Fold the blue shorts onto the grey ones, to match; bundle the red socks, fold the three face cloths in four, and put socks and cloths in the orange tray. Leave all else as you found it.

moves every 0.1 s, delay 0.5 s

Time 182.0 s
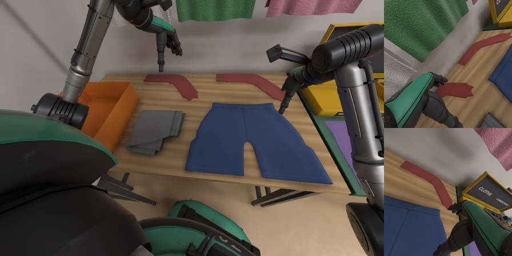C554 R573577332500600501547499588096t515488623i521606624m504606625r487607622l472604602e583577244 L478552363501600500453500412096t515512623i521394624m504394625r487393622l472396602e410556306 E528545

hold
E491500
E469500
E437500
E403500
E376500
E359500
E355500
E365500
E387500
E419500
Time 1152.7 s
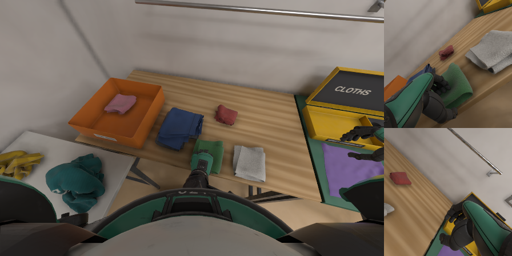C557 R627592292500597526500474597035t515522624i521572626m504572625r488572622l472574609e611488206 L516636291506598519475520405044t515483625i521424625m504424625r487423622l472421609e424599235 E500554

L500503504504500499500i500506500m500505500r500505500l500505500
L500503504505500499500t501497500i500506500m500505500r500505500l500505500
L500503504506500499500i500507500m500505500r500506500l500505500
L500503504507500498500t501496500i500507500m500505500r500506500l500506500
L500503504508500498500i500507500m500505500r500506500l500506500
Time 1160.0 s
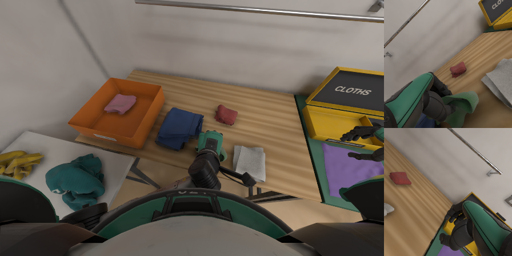C557 R627592292500597526500474597035t515522624i521572626m504572625r488572622l472574609e611488206 L522609303507596527475528407007t514475624i521453624m502452626r487453621l472451610e438601242 E500554

L494474522e509495518
L492475523
L489476523501499500500e502493521
L488479523e492489528
L486482522501500499500e484486530
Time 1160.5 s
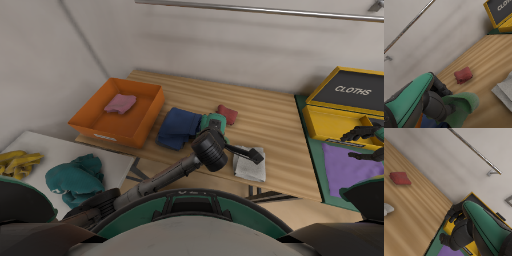C557 R627592292500597526500474597035t515522624i521572626m504572625r488572622l472574609e611488206 L523597312507596526475526407007t514475624i521453624m502452626r487453621l472451610e444600251 E500554

L485485522e481486527
L482488522501500499500e479487521
L478491522e479490513
L473492522502501500500
L468492523503502499500
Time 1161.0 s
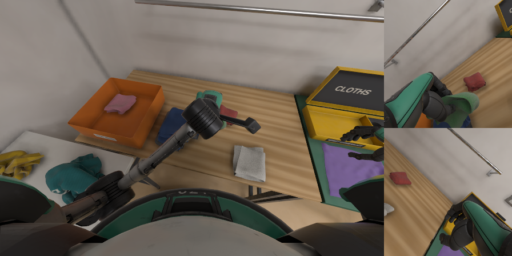C557 R627592292500597526500474597035t515522624i521572626m504572625r488572622l472574609e611488206 L518585324506596527475527407007t514475624i521453624m502452626r487453621l472451610e443595264 E500554

L463493524503502499500
L460494524503502499500
L457494525503503499500
L456495524504503499500
L456496524504503499500
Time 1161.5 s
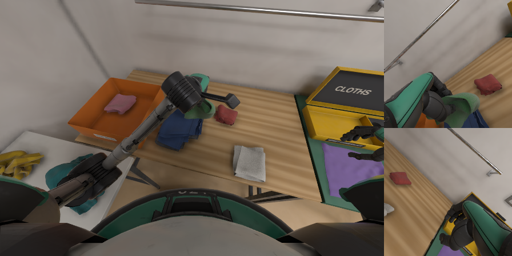C557 R627592292500597526500474597035t515522624i521572626m504572625r488572622l472574609e611488206 L506580336508595529474530408007t514475624i521453624m502452626r487453621l472451610e431590270 E500554

L457497523504503498500
L460498522504502498500
L462499521504502499500
L463500521503503499500
L463501521503503499500
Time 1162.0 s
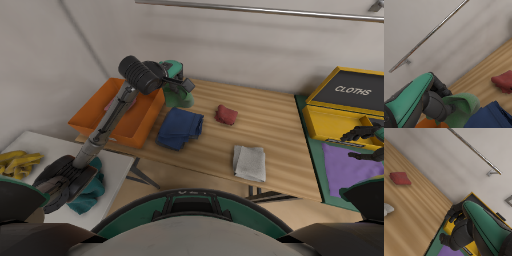C557 R627592292500597526500474597035t515522624i521572626m504572625r488572622l472574609e611488206 L485577349511593534470536411007t514475624i521453625m502452626r487453621l472451610e415586265 E500554

L463504520504502498500
L462506520504502498500
L463507519503503499500
L464508518503503499500
L468510518504503498500
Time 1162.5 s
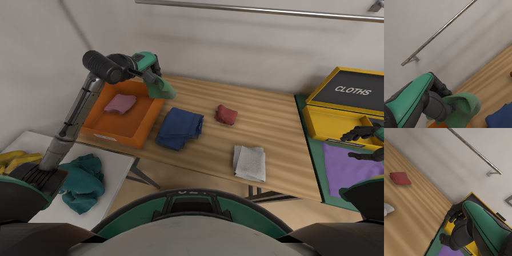C557 R627592292500597526500474597035t515522624i521572626m504572625r488572622l472574609e611488206 L464576361515591539467542416007t514475624i521452625m502452626r487453621l472451610e403581261 E500554

L472511516504502498500
L478511514503502499500
L484512513503502499500
L491514512503502499500
L495516510502502499500
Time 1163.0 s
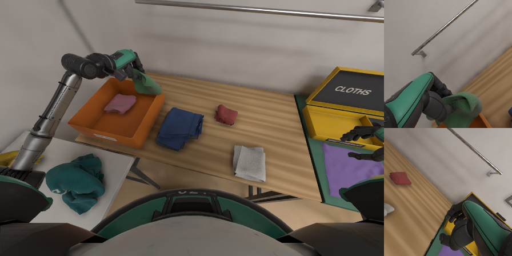C557 R627592292500597526500474597035t515522624i521572626m504572625r488572622l472574609e611488206 L445580372520588543463548420007t515474624i521452625m502452626r487453621l472451610e396576258 E500554

L497519509502502499500
L498521509503501499500
L499521509503501499500
L500520508502501499500
L501518506501501499500
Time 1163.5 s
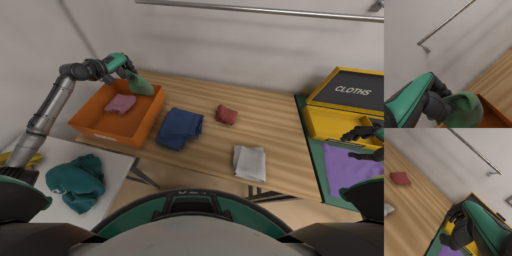C557 R627592292500597526500474597035t515522624i521572626m504572625r488572622l472574609e611488206 L437587379524585547461553424007t515474624i521452625m502452626r487453621l472451610e397576259 E500554

L501517505501501499500
L501516504
L500514503501501500500
L500508502501501500500
L500502501
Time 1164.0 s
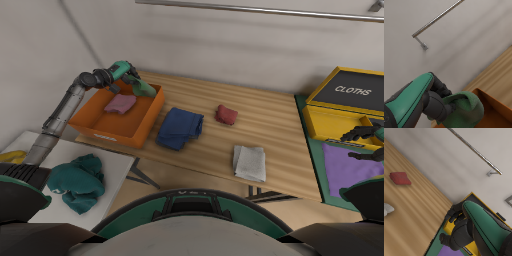C557 R627592292500597526500474597035t515522624i521572626m504572625r488572622l472574609e611488206 L436598384527583549460556427007t515474624i521451625m502452626r487453621l472451610e401579261 E500554

hold
hold
hold
hold
hold
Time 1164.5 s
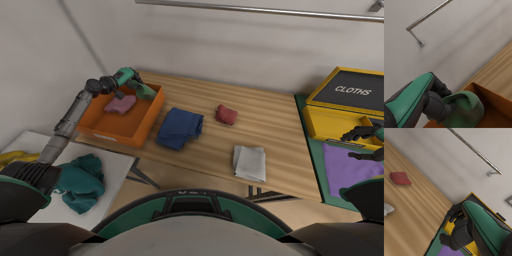C557 R627592292500597526500474597035t515522624i521572626m504572625r488572622l472574609e611488206 L437604386528582550459557429007t515474624i521451625m502452626r487453621l472451610e404581263 E500554

hold
hold
hold
hold
hold
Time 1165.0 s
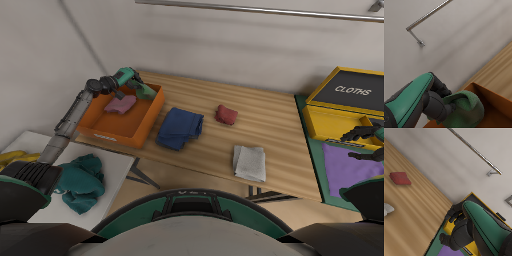C557 R627592292500597526500474597035t515522624i521572626m504572625r488572622l472574609e611488206 L437604386528582550459557429007t515474624i521451625m502452626r487453621l472451610e404581263 E500554

hold
L500508501
L501517502
L501519502
L500516501
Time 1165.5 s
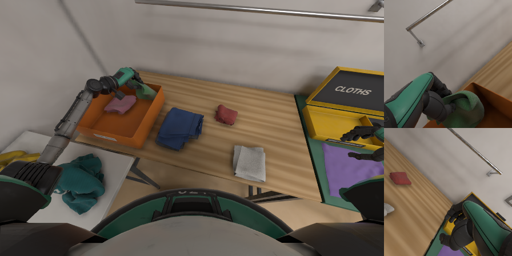C557 R627592292500597526500474597035t515522624i521572626m504572625r488572622l472574609e611488206 L437604386528582550459557429007t515474624i521451625m502452626r487453621l472451610e404581263 E500554

L500514500
L500511498500499500500
L499509494499498501500
L498507490498498501500
L497506488497497501500
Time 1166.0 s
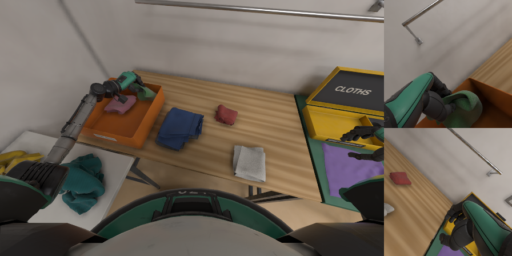C557 R627592292500597526500474597035t515522624i521572626m504572625r488572622l472574609e611488206 L437611387528582550459557429007t515474624i521451625m502452626r487453621l472451610e407583263 E500554

L497505488497497502500
L498505488497497502500
L498505489498497501500
L499505490498497501500
L498504490498497501500
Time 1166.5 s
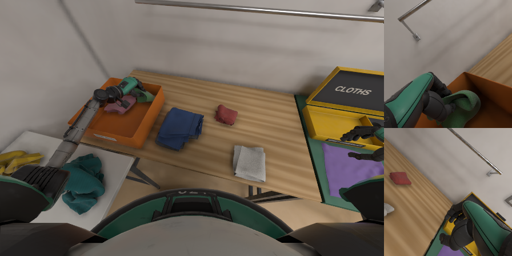C557 R627592292500597526500474597035t515522624i521572626m504572625r488572622l472574609e611488206 L436616383526584548461555426007t515474624i521451625m502452626r487453621l472451610e406584260 E500554

L498504490497496501500
L498505490497496501500
L499505491498497501500
L499507491498497501500
L499508491497497501500e500502492
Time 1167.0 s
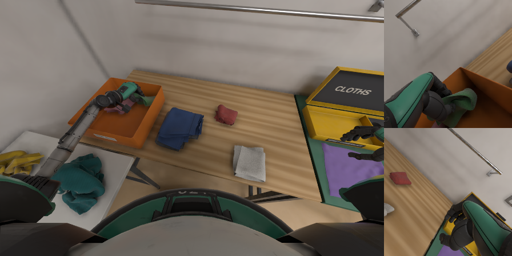C557 R627592292500597526500474597035t515522624i521572626m504572625r488572622l472574609e611488206 L435619377521586546464550421007t515474624i521452625m502452626r487453621l472451610e403584254 E500554

L499509491497497501500e501503492
L499509492497496501500e503504492
L499511492497496501500e505506492
L498510492497497501500
L499510493497497500500
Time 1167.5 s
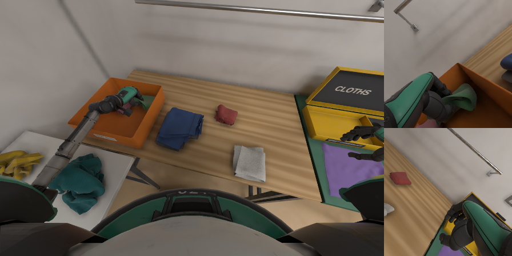C557 R627592292500597526500474597035t515522624i521572626m504572625r488572622l472574609e611488206 L434623372516589543469546417007t514474624i521452625m502452626r487453621l472451610e402586250 E500554

L499508494498497500500
L499508494498497501500
L499508495498498501500
L499507496498498501500
hold
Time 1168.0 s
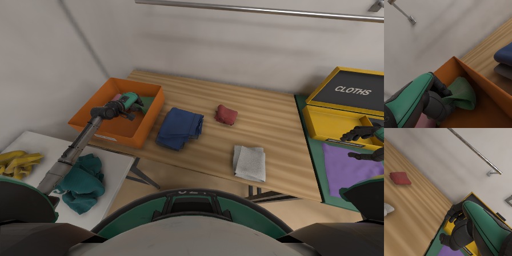C557 R627592292500597526500474597035t515522624i521572626m504572625r488572622l472574609e611488206 L433628368512591539473541413007t514474624i521452625m502452626r487453621l472451610e404588246 E500554

L500501499499499500500
hold
hold
L500500499498500501500t504475493l500499500
L499500498496500501500t503483496i500504498m502500498r500492502l498494501
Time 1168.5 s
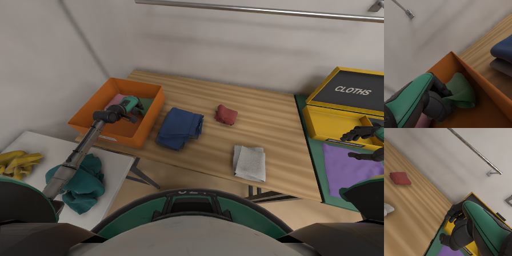C557 R627592292500597526500474597035t515522624i521572626m504572625r488572622l472574609e611488206 L432632366510592537476538411007t514475624i521452625m502452626r487453621l472451610e407590244 E500554

L499500498496500501500t502499500i501484502m501483501r498477502l497482502
L499500498496501501500t501510500i500472501m500476500r500473501l500470500
L500500498495501501500t501513500i499474500m501475499r500475500
L500500498496500501500t501513500i499478498m502484498r502488498
L499499498496500501500t500505500i500491499m501490499r501493499l501494499
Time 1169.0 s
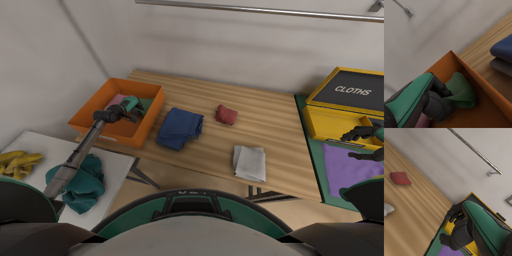C557 R627592292500597526500474597035t515522624i521572626m504572625r488572622l472574609e611488206 L432632365509594534476535409008t514475624i521452625m502451626r487452622l472450610e407590244 E500554

L499499498496500501500
L499499498496500501500t500499500r500498500
L500500497496500501500i500501500
L499499497496500501500
L499499497497500501500
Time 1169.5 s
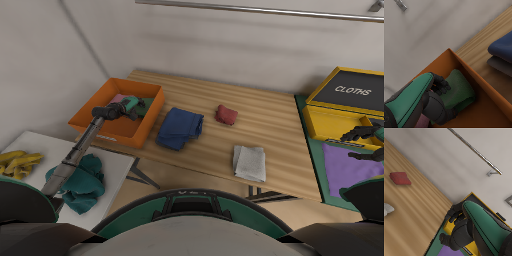C557 R627592292500597526500474597035t515522624i521572626m504572625r488572622l472574609e611488206 L432632364507596527475528407050t515487624i521420625m504423625r487422622l472420610e406589246 E500554

L499499497497500501500
L499500497496500501500
L499500497496500501500
L499500497497500501500
L500500497498500501500
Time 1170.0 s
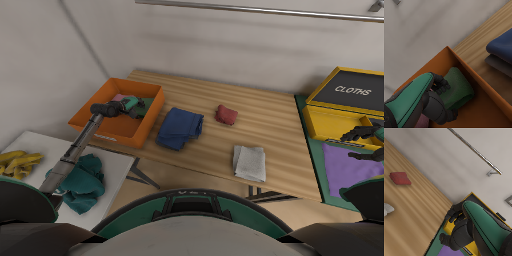C557 R627592292500597526500474597035t515522624i521572626m504572625r488572622l472574609e611488206 L431632362505598520475521406050t515486624i521421625m504420625r487420622l472419610e405588247 E500554

L500499497498500500500
L499498497498500500500
L499495498498500501500
L499493498
L500490498499500500500
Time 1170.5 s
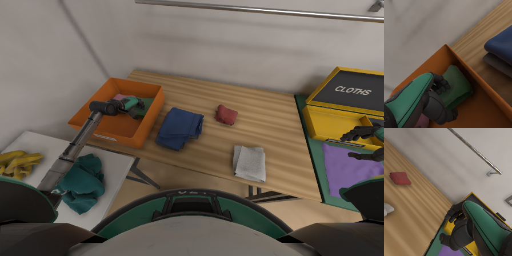C557 R627592292500597526500474597035t515522624i521572626m504572625r488572622l472574609e611488206 L431632360504599515474515405050t515486624i521421625m504420625r487420622l472419610e405588248 E500554

L500489498
L500486498
L499484498
L499482498
L499480499
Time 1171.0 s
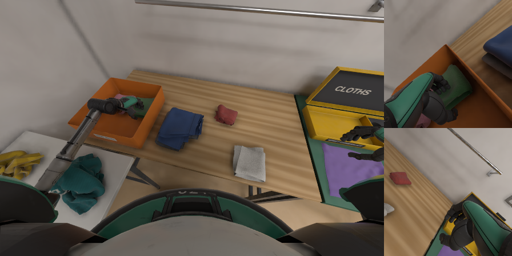C557 R627592292500597526500474597035t515522624i521572626m504572625r488572622l472574609e611488206 L430629359503599512474512404050t515486624i521421625m504420625r487420622l472419610e403587248 E500554

L500477499501500500500
L500475499
L500475498501500499500
L500484499
L500494500
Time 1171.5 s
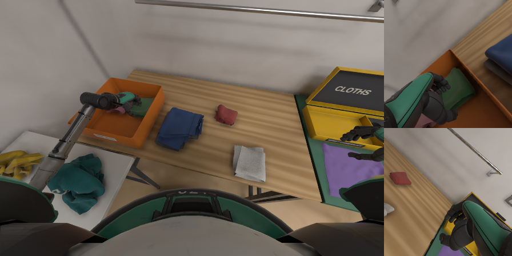C557 R627592292500597526500474597035t515522624i521572626m504572625r488572622l472574609e611488206 L430621358503599512474512404050t515486624i521421625m504420625r487420622l472419610e401585248 E500554

hold
hold
L502488498t500498500i500502500m500502500r500503500l500501500
L505476495500499500500t500496500m500501500l500502500
L508472493t501488499i500506500m500503500
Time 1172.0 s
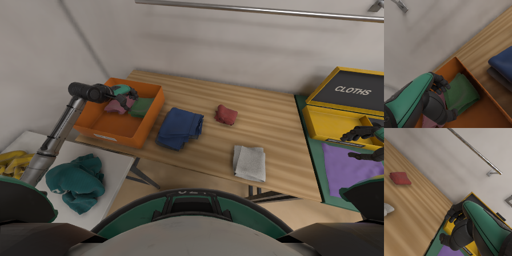C557 R627592292500597526500474597035t515522624i521572626m504572625r488572622l472574609e611488206 L430611357504599513475514404050t515486624i521421625m504420625r487420622l472419610e399583248 E500554

L511477491500498501500t500498500i500501500m501500500
L515486490t500491499i500505500m500503500
L519494488500499500500t499505500i500498500m500501500
L523498486500498499500
L527498485
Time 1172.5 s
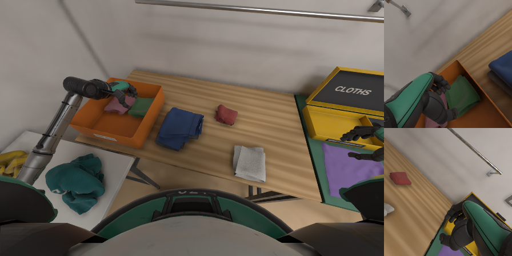C557 R627592292500597526500474597035t515522624i521572626m504572625r488572622l472574609e611488206 L432603356504599513475514404044t515482624i521423625m504422625r487423622l472420610e398582249 E500554

L532499484500499500500
L536499482500499500500
L540499481500498500500
L543500480
L544500480501499500500
